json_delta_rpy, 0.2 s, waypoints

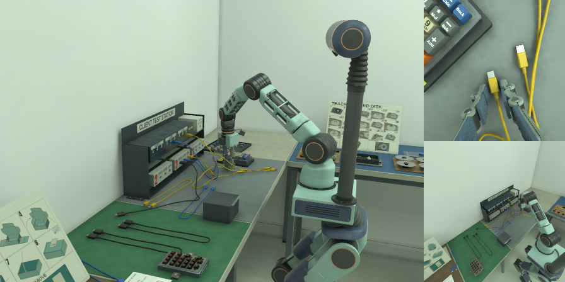R 494 -347 824, -4 -6 -100, -85 52 0, 23. Base. Camera -80 1624 1536, 31 -91 -27, -95 -33 2

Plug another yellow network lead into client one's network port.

{"arm": {"position": {"x": -0.1, "y": 0.2, "z": -0.4}, "grip": 0.00}}
